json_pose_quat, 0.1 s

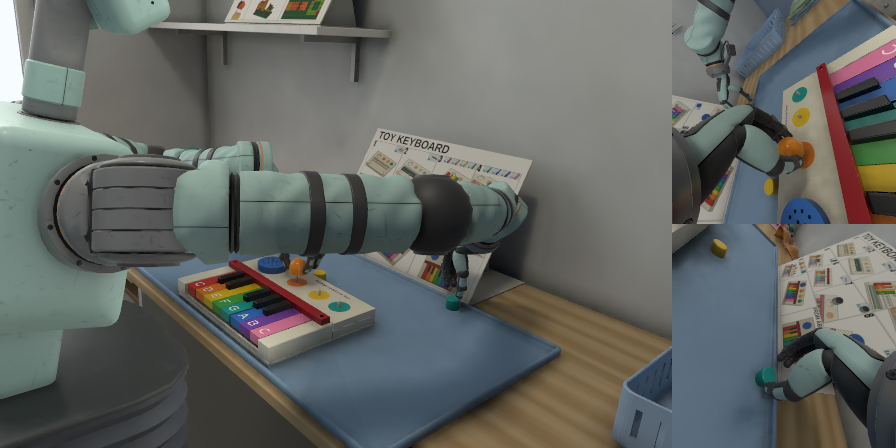R 684 -178 49, 0 0 -100, 49 87 0, 34, tips 13 16 104, 18 62 105, 3 63 105. L 470 10 75, 0 0 -100, -50 86 0, 24, tips 13 -20 104, 18 -56 105, 3 -57 105. Base. Camera -96 -758 474, 61 72 -32, 77 -64 4
{"right": {"position": [0.684, -0.178, 0.049], "rotation": [0.000, 0.254, 0.967, 0.000], "gripper": 0.034, "thumb": [0.013, 0.016, 0.104], "index": [0.018, 0.062, 0.105], "middle": [0.003, 0.063, 0.105]}, "left": {"position": [0.470, 0.010, 0.075], "rotation": [0.000, -0.260, 0.966, -0.001], "gripper": 0.024, "thumb": [0.013, -0.020, 0.104], "index": [0.018, -0.056, 0.105], "middle": [0.003, -0.057, 0.105]}, "base": [0.000, 0.000, 0.000]}

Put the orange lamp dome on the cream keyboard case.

{"right": {"gripper": 0.033, "middle": [0.003, 0.062, 0.106]}, "left": {"position": [0.469, 0.010, 0.074], "rotation": [-0.001, -0.260, 0.966, -0.002], "gripper": 0.009, "thumb": [0.014, -0.031, 0.102], "index": [0.018, -0.049, 0.103], "middle": [0.004, -0.053, 0.104]}}
